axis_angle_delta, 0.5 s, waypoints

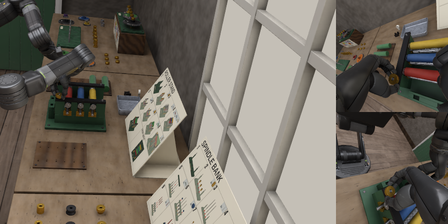R 524 -86 138, 0 -1 -100, -64 77 -1, 26, tips 15 26 124, 24 66 125, 6 67 125, -10 40 66, -21 39 60. L 524 69 138, 0 0 -100, -77 -64 0, 26, tips 15 -26 125, 24 -67 126, 6 -67 126, -10 -41 66, -21 -39 59. Base. Camera 559 -1701 918, 22 87 -45, 97 -17 15

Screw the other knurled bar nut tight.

right position: 0.0 0.0 0.0; rotation: -0.01 -0.02 -1.00 19.8; gripper: 0.7; thumb: 0.3 2.7 -0.9; index: -0.2 -1.2 -0.4; middle: -0.1 -1.3 -0.5; ring: 0.0 0.0 -0.5; little: 0.1 0.1 -0.4
left position: 0.0 0.1 0.1; rotation: 0.00 0.00 -1.00 19.9; gripper: 0.7; thumb: 0.3 -2.3 -0.8; index: -0.2 1.0 -0.3; middle: -0.1 0.9 -0.4; ring: 0.0 0.0 -0.6; little: 0.0 0.0 -0.4
base: 0.0 0.0 0.0
